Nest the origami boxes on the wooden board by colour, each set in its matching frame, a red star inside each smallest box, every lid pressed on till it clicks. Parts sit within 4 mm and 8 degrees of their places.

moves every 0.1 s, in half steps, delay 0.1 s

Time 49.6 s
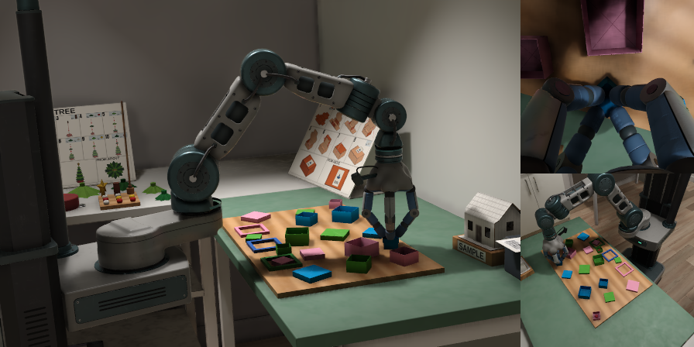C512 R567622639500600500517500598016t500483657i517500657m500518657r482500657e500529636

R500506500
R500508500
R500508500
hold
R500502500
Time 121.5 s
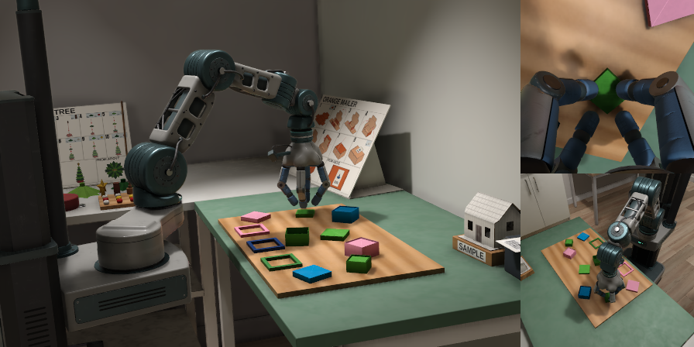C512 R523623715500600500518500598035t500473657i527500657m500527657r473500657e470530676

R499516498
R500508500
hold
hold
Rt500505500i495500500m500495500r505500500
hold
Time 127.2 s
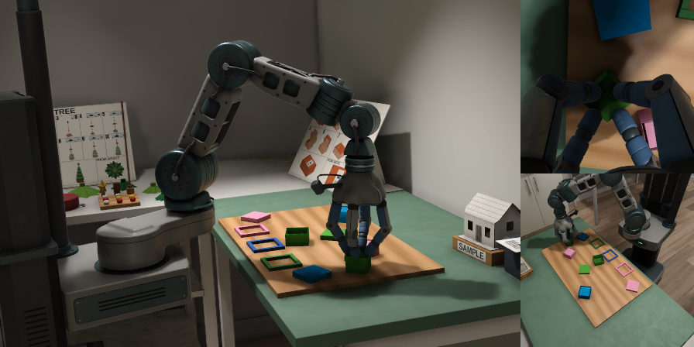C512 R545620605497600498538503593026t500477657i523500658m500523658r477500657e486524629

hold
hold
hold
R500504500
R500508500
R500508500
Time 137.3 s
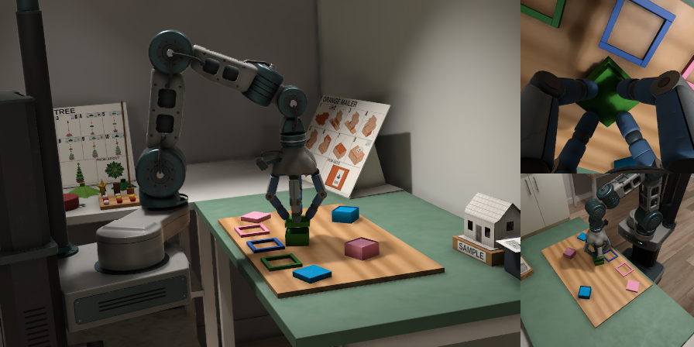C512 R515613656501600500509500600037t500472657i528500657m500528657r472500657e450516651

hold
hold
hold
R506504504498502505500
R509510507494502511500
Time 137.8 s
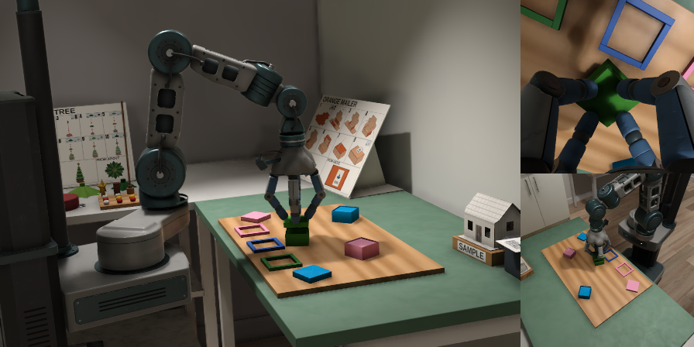C512 R515613656500600500509500600037t500472657i528500657m500528657r472500657e450516651

R509514507490502513500
R504512505491500510500
R501510502
R500512500
R498508496
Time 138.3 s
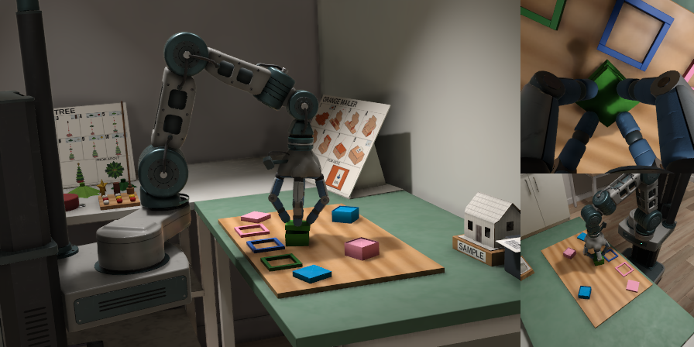C512 R516616657492600494510507599037t500472657i528500657m500528657r472500657e458518652

R497504497
R494502496
R494502496501500497500
R495504493506500493500
R496506495509500490500
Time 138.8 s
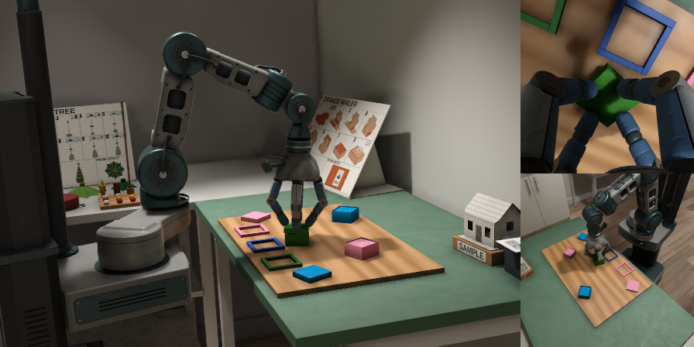C512 R515618656494600496510505599037t500472657i528500657m500528657r472500657e456518652

R494506496509500490500
R496504500506500493500
R498502501503500497500
hold
hold
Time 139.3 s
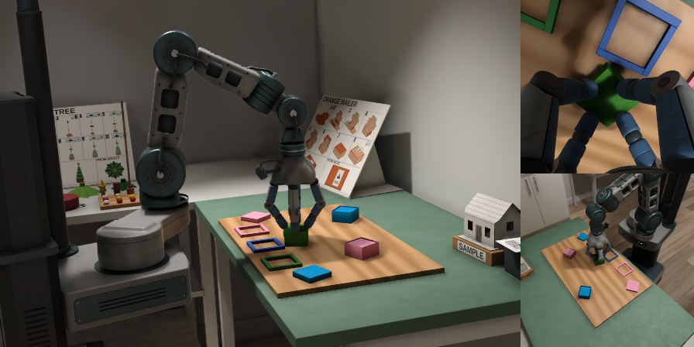C512 R515619656500600500510500600037t500472657i528500657m500528657r472500657e453517651

hold
R499504498
R499510498
R500510500
R500508500
R500506500
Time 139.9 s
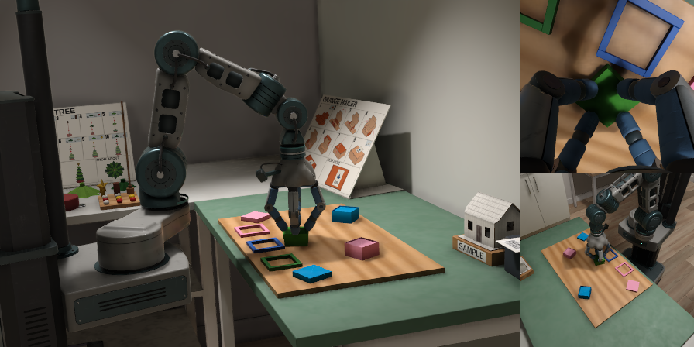C512 R515620656500600500510500600037t500473657i528500657m500528657r472500657e454517651

R500502500
R500494500
R500482500
R500470500
R500466500
R502478499
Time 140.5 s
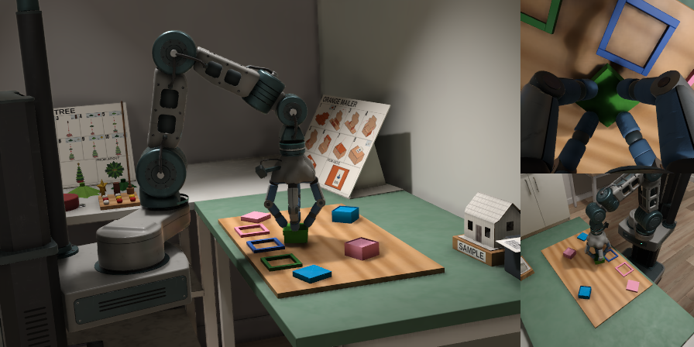C512 R515616656500600500510500600037t500473657i528500657m500528657r472500657e451517651

R502492499
hold
hold
R495490487500494500500
R491480469500488500500
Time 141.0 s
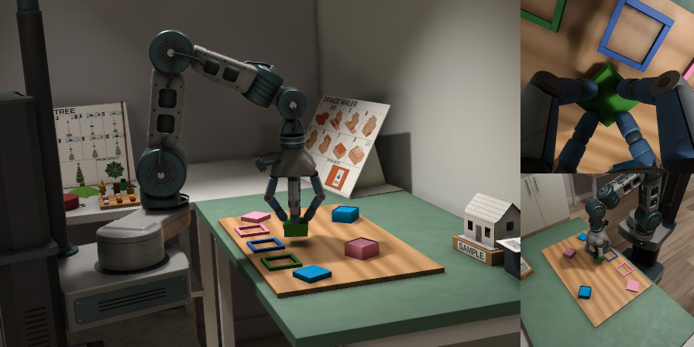C512 R515614656500600500509500600037t500473657i528500657m500528657r472500657e450516650

R483476444500482500500
R477478425500478500500
R473488409500478500500
R473498405500476500500
R474504407498476501500
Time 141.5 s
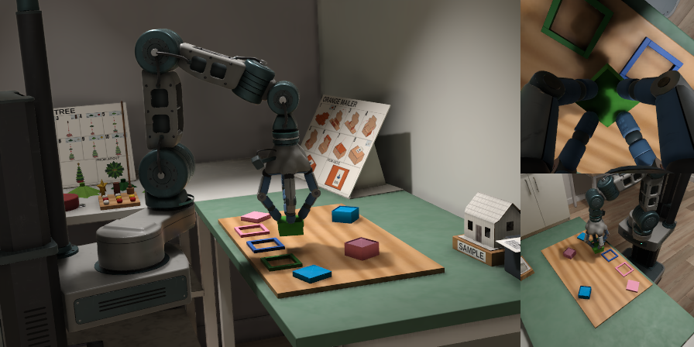C512 R509610638500600501492499600037t500473657i528500657m500528657r472500657e444516648

R475506415498478501500
R479506435498482501500
R487504458498484501500
R493502479
hold
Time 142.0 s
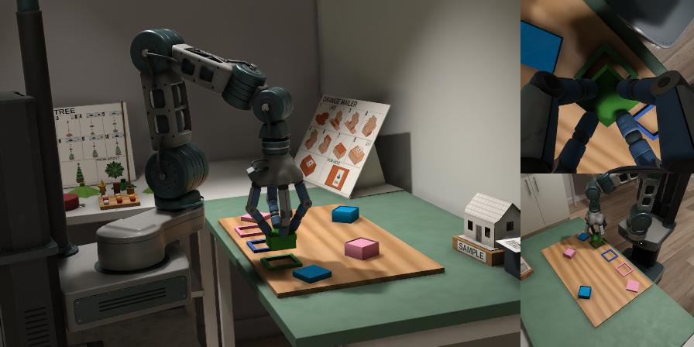C512 R504611621500600500475500597037t500473657i528500657m500528657r472500657e444516647

hold
hold
R501510502
R501522502
R500530500500498500500
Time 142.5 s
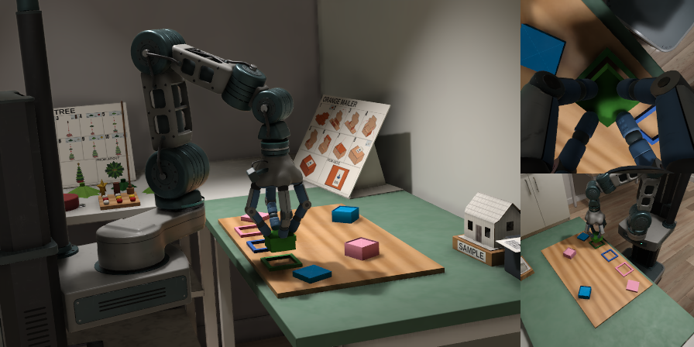C512 R505612621500600500474500597037t500473657i528500657m500528657r472500657e445516647

R500530500
R500528500
R500522500
R500516500
R500508500
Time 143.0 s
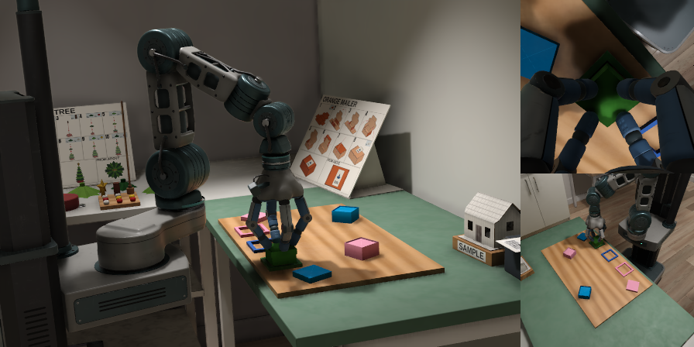C512 R505619621500600500474500596037t500473657i528500657m500528657r472500657e449516645

R500504500
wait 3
Rt500502499i496500499m500496499r504500499
Rt500499499i500500499m500500499r500500499
Rt500495500i505500500m500504500r495500500
Rt500493500i506500500m500506500r494500500
Rr494500501
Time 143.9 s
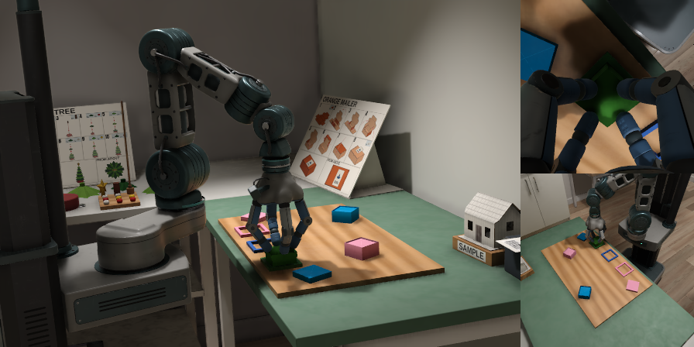C512 R505620621500600500474500596041t500470657i530500657m500530657r470500657e449516645

hold
R500496500
R500490500
R500488500
hold
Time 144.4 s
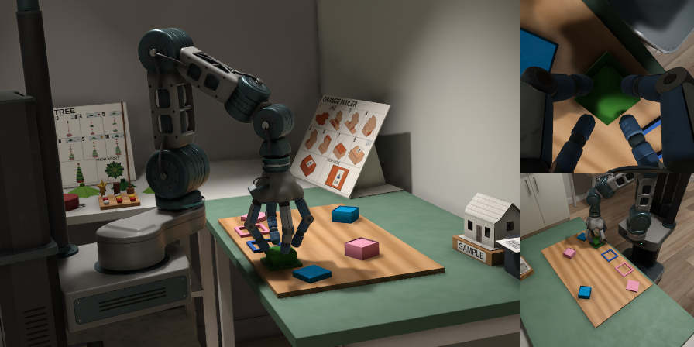C512 R504619621500600500474500596050t500465657i534500657m500534657r466500658e448516645

hold
hold
R503496497500510500500t500504500i496500500m500496500r504500500
R505494491500520500500
R511494485500528500500t500501500i499500500m500499500r502500499
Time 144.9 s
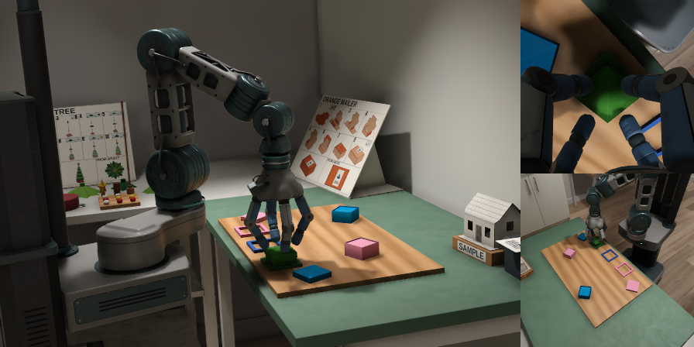C512 R505618620500600500478500598046t500467657i532500657m500532657r467500658e448516645

R513496479500532500500t500505498i491500497m500491497r510500496
R516498476500536500500t500499500i499500500m500500501r501500500
R518498475500536500500t500504499i493500498m500493498r507500498
R518500475500536500500t500508498i488500496m500489496r511500496
R518500475500536500500t500511496i485500494m500485493r515500494
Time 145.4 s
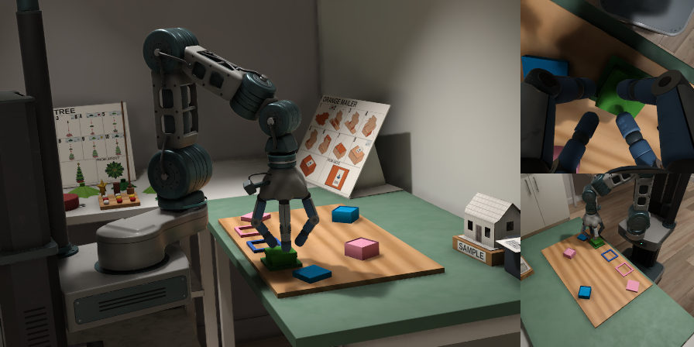C512 R509617615500600500508500600036t500471656i526500656m500526656r474500656e454516642

R518500475500536500500t500497501i507500502m500506502r493500502
R518500475499536498500t500493503
R516500476500536500500r488500505
R518500475500536500500
R518500475500536500500i502500501r498500501
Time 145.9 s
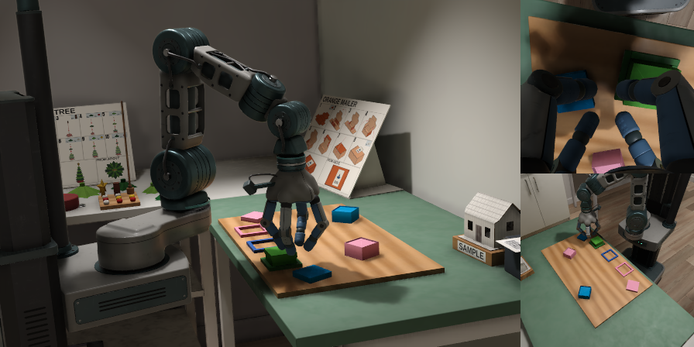C512 R513617608500600500540500591039t500471657i529500657m500529657r471500657e459516638

R518500475499536498500t500499500
R516502476500536500500
R518502475500536500500
R516504476500536500500
R515504479500534500500
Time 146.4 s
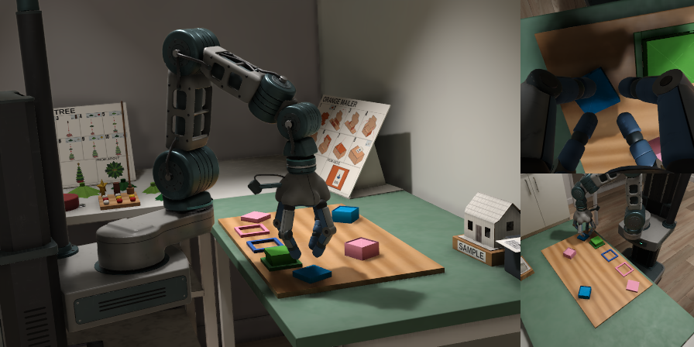C512 R518617602500600500568500573041t500470657i530500657m500530657r470500657e465517634

R511504485500530500500
R508502488499524498500
R504500494499514498500
hold
hold
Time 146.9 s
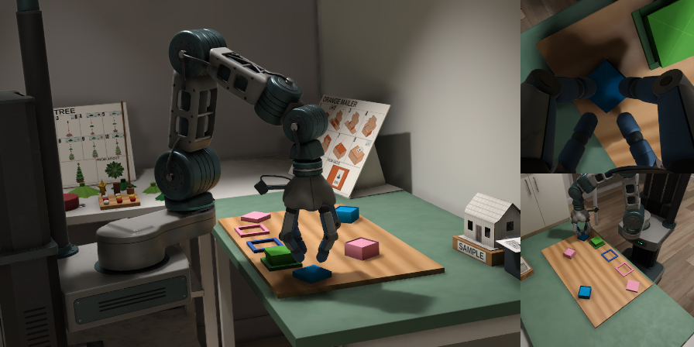C512 R520618599500600500582500558041t500470657i530500657m500530657r470500657e467517632

hold
R497514499t500498500i502500500m500503500r498500500
R497526499
R497532499
R500528500
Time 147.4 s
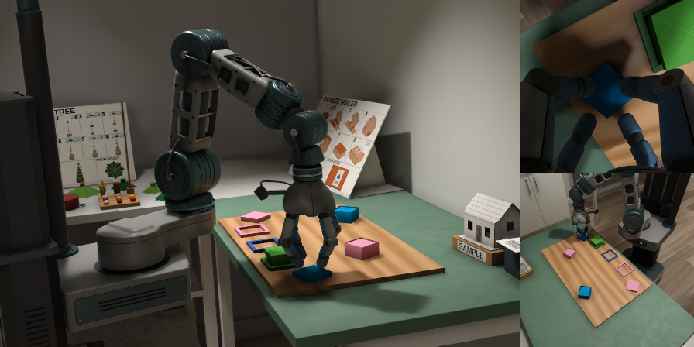C512 R520622599500600500582500558045t500468657i532500658m500532657r468500658e469517631

R498520501
R500510500
R500504500
hold
hold
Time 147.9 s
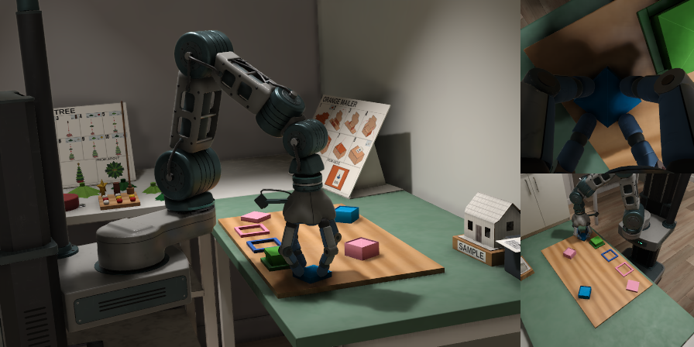C512 R520625599500600500582500558046t500468657i532500657m500532657r468500657e470518630

hold
Rt500504500i495500500m500496500r505500500
hold
Rt500505500i495500500m500496500r505500500
R500502500t500505500i494500499m500496500r506500499
Rt500505500i493500499m500496500r506500499
Rt500499500i497500500m500501500r501500500
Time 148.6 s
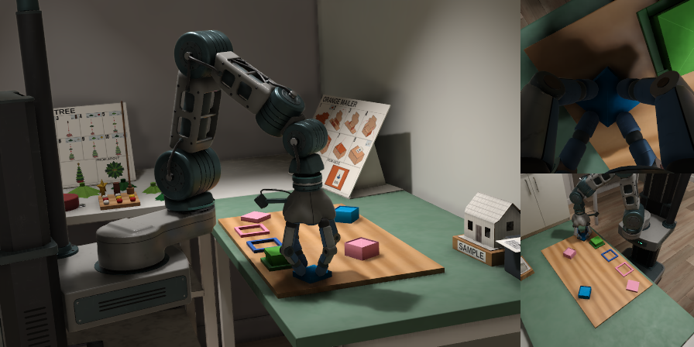C512 R520625599500600500582500558037t500473658i528500658m500529658r472500658e470518630

Rt500503499i495500498m500495498r506500498
Ri495500498
Rt500503499
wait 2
R500490500
R502474504500498500500
R506454519500494500500
R511442541500492500500
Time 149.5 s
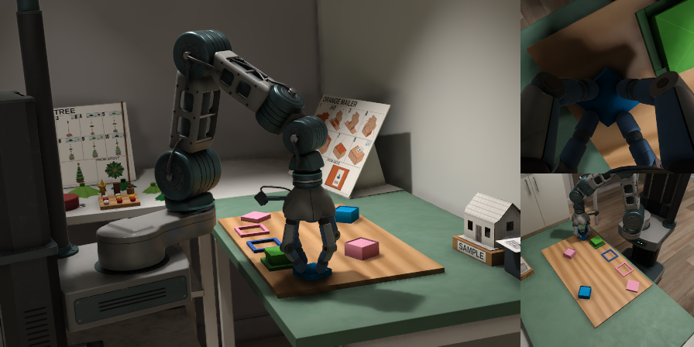C512 R520621599500600500581500558037t500473658i528500658m500529658r472500658e467517632

R521444571500490500500
R528454592501488502500
R531474606501486502500
R533490610500486500500
R531500611500486500500
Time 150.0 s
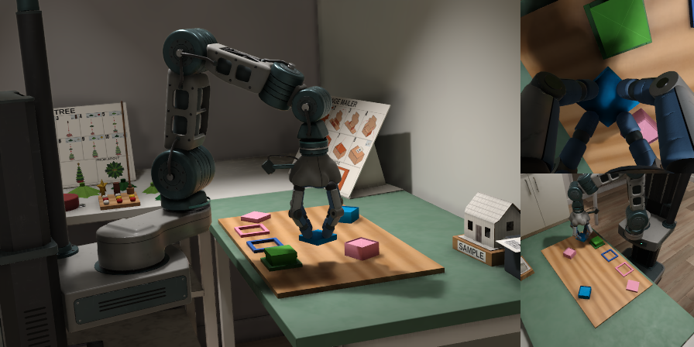C512 R526610621500600500575500567037t500473658i528500658m500529658r472500658e463517640

R531502611502486499500e513510531
R533500610502488499500
R531500611502488499500
R533500610502486499500
R533500610502486499500
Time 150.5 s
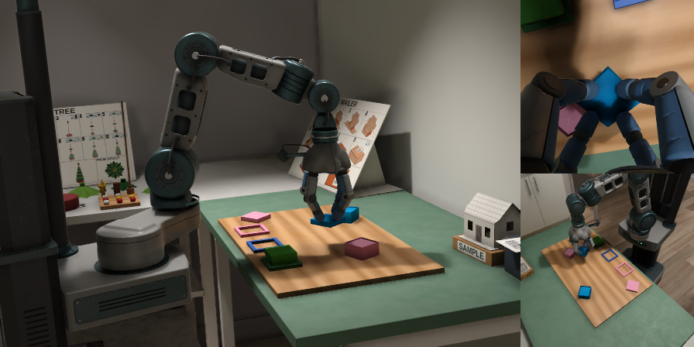C512 R534610650499600500566501575037t500473658i528500658m500529658r472500658e468519649

R531502611500486500500
R530504609500486500500
R533506610502486499500
R532508608502486499500
R531510606502488499500
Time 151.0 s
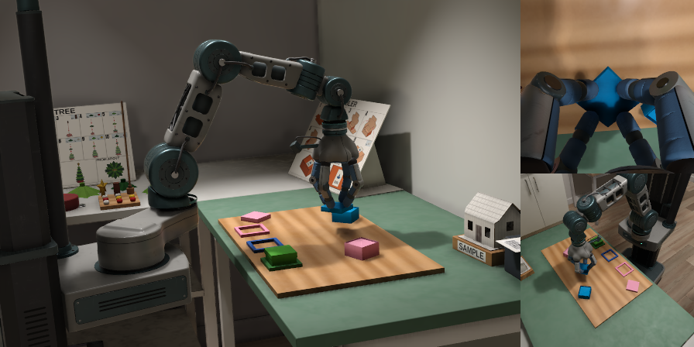C512 R542611679499600499556501583037t500473658i528500658m500529658r472500658e479526659

R530510598501488497500
R522510573501488497500
R515508546502490499500
R508502520
hold
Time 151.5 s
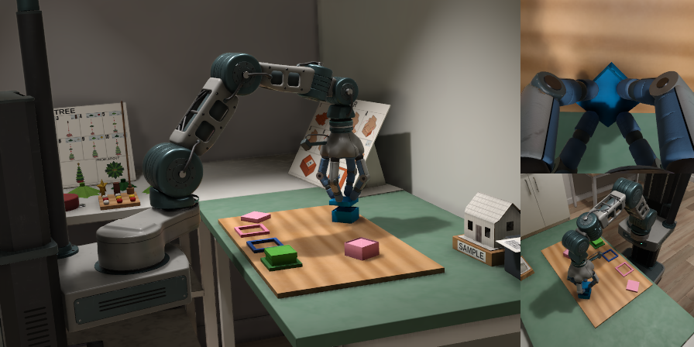C512 R548614698499600499548501588037t500473658i528500658m500529658r472500658e486533667

R500500500
R499500498502500499500
hold
hold
R507504501498500505500
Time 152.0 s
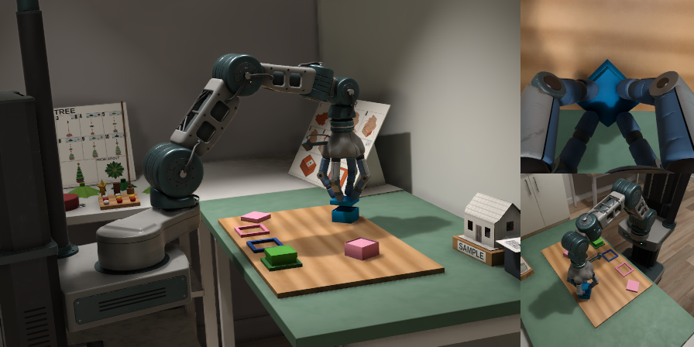C512 R548613699500600500548500588037t500473658i528500658m500529658r472500658e486532667

R512508502496500510500
R512512502496502512500
R507512501498502512500
R503512501499500507500
R502512499
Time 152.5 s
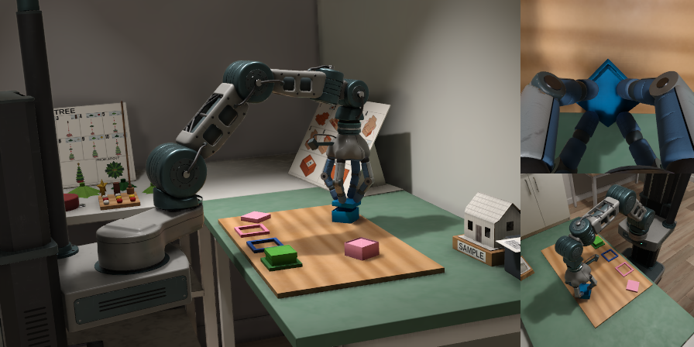C512 R550615699492600498548506587037t500473658i528500658m500529658r472500658e492537667

R496508500
R493504499
R492502497
R494500496501500497500
R493504499503500492500
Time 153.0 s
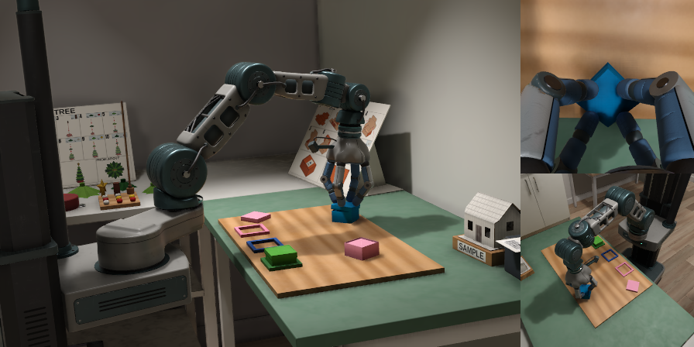C512 R549617699491600497548507587037t500473658i528500658m500529658r472500658e492537667

R493506499503500486500
R493506499503500486500
R497504499502500490500
hold
hold
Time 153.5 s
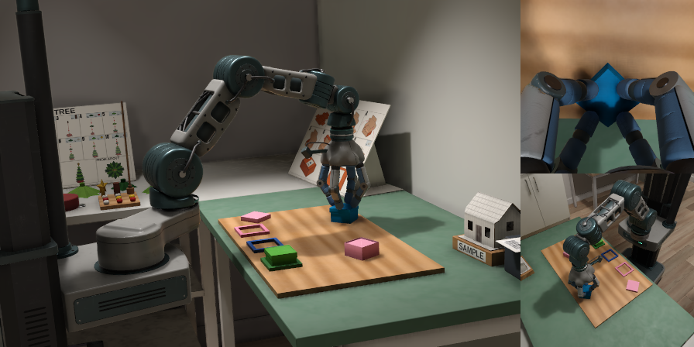C512 R548619698500600500548500587037t500473658i528500658m500529658r472500658e486533667

hold
R500504500
R500510500
R500512500
R500508500
R499506498
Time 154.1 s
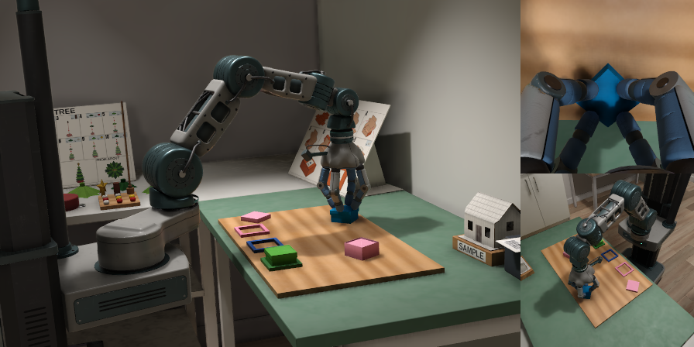C512 R548620698500600500548500587037t500473658i528500658m500529658r472500658e486533667

R500504500
R500494500
R500484500
R500470500
R499466498
R500476500
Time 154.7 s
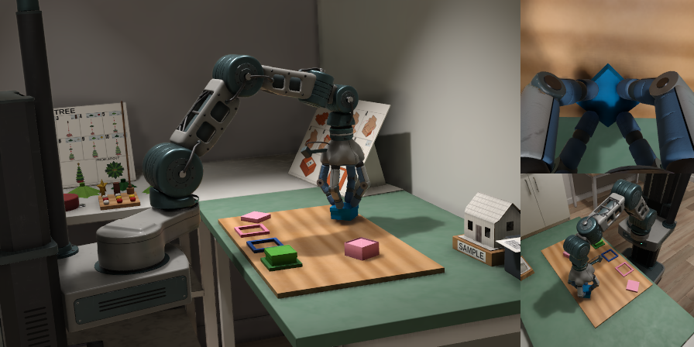C512 R548616698500600500548500587037t500473658i528500658m500529658r472500658e485532667

hold
R500500500
hold
hold
R490488491500492500500
R476478480500484500500
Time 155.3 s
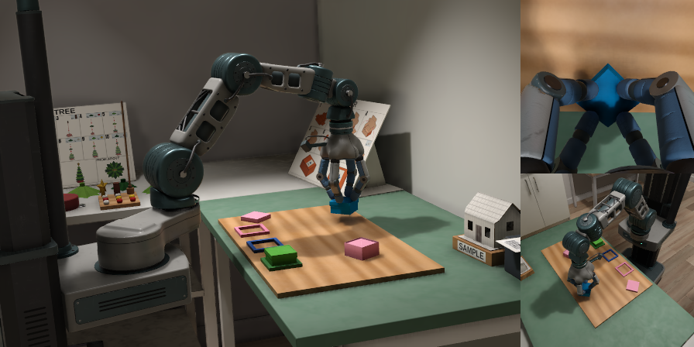C512 R548614698500600500548500588037t500473658i528500658m500529658r472500658e484531666

R457468459500478500500e448468480
R440470445500474500500
R428478437500472500500
R424490432498470501500
R423498430498470501500
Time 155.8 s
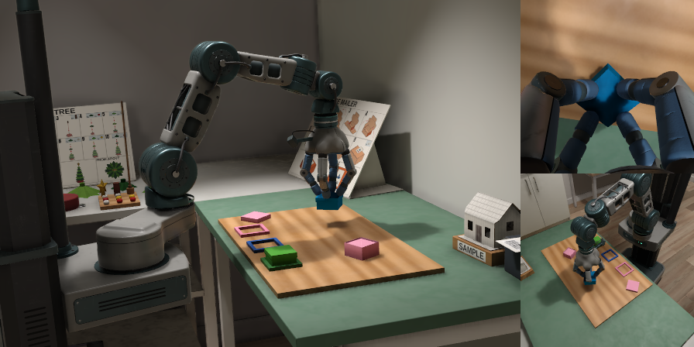C512 R534608686501600501528499596037t500473658i528500658m500529658r472500658e467521658

R421500431498470501500
R423500430498470501500
R424502432499470503500
R424504432499472503500
R423508430498472501500
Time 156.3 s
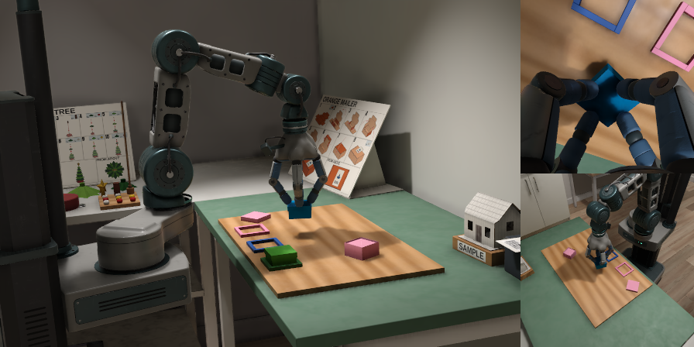C512 R514608668501600501501499600037t500473658i528500658m500529658r472500658e447516650

R425510434498472501500
R431510438499472503500
R448508452499476503500
R465506469498480501500e467504509
R483504485498488501500
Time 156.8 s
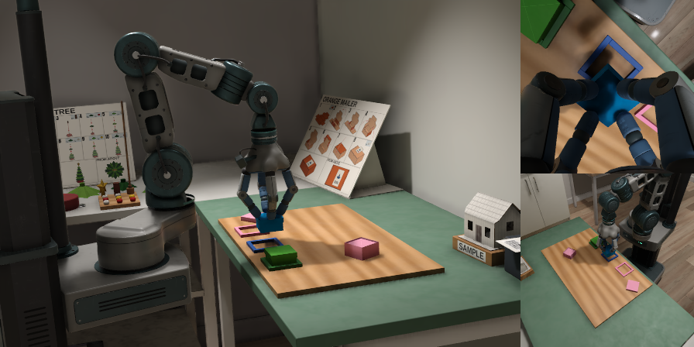C512 R497610653501600501478499597037t500473658i528500658m500529658r472500658e430517648

hold
R501500497
R502498499498500501500
hold
R500500500
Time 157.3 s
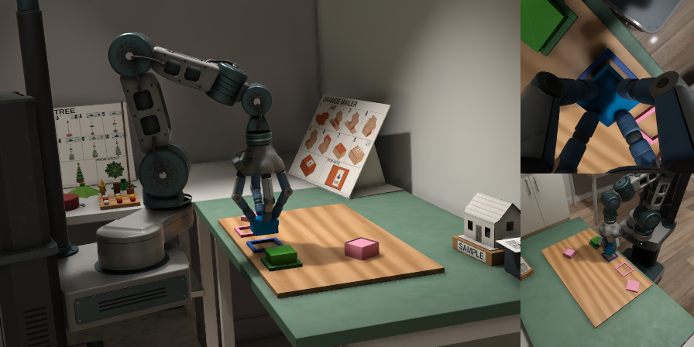C512 R496611652500600500474500597037t500473658i528500658m500529658r472500658e430517648

R500502500
R500510500
R500520500
R502528499e518496508
R502532499e522494512
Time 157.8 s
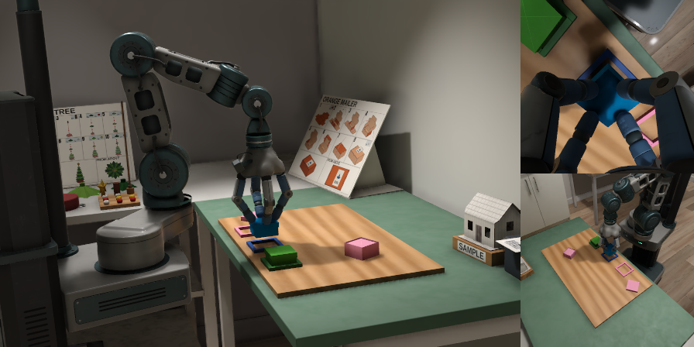C512 R496613652500600500474500597037t500473658i528500658m500529658r472500658e432516649

R500530500500500500500e519496509
R500524500e515498505
R500516500e510500504
R500510500
hold
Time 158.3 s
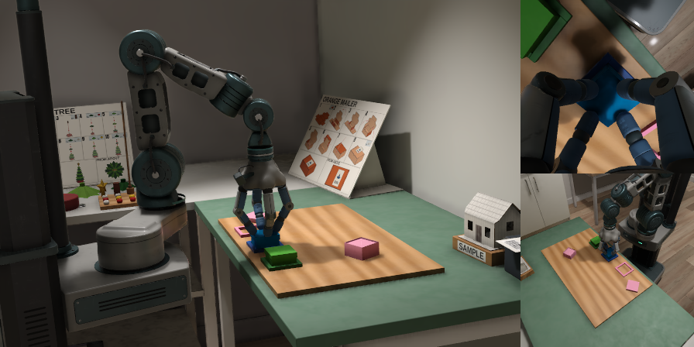C512 R496620652500600500474500597037t500473658i528500658m500529658r472500658e436516651

hold
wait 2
Rt500501499i497500498m500497499r503500498
Rt500496499i502500499m500501499r498500499
Rt500493500i506500500m500505500r494500500
Ri507500500m500506500r493500500
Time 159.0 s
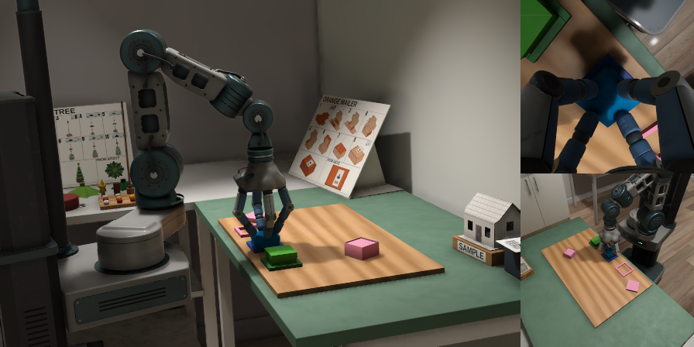C512 R496620652500600500474500597039t500472657i528500657m500529657r472500657e436516651

Ri505500500r495500500
Rt500498500m500502500
hold
hold
R500494500
R500488500
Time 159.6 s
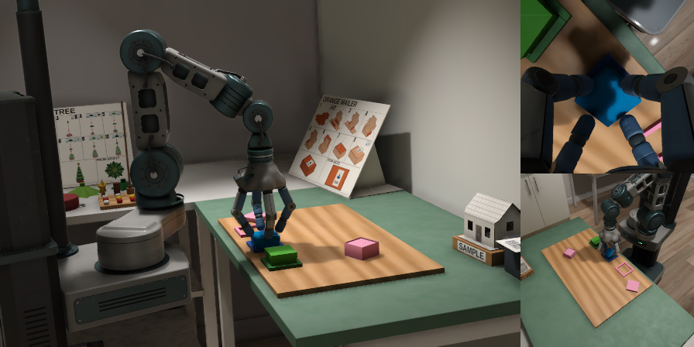C512 R496620652500600500474500597050t500466657i534500657m500535657r466500657e435516651

R500490500
R500496500
hold
hold
R499494513500492500500t500502499i497500499m500497499r503500499
R498488531500486500500t500509497i486500495m500485495r514500495
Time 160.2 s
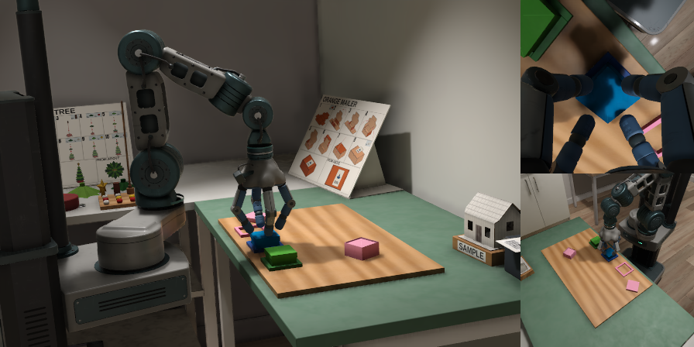C512 R496618652500600500474500596050t500466657i534500657m500534657r466500657e434516651

R494486559500480500500t500503499i495500499m500495499r505500499
R491490584500476500500t500510496i485500494m500485494r515500494
R489494600500472500500t500499501i501500501m500501501r499500501
R489498604500472500500t500506498i490500496m500489496r510500496
R491500603501472502500t500496502i504500502m500503502r496500502e516504528
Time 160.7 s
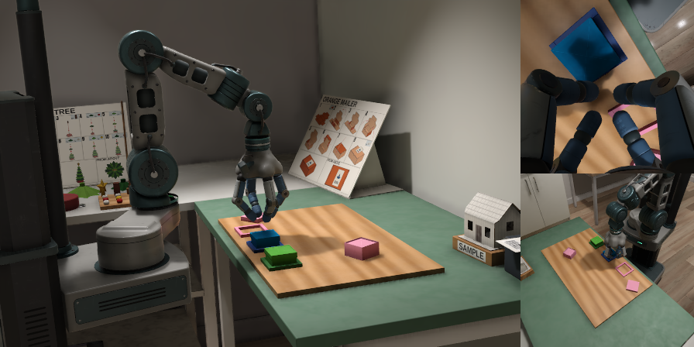C512 R494616671500600499454501589030t500474655i523500654m500522654r477500654e435516653

R491502603503472501500t500504499i494500498m500494498r507500498
R489504604502472499500t500495503i510500505m500511505r490500505
R491506603502472499500m500510504r491500504
R490508602502472499500
R491508593502472499500m500504501
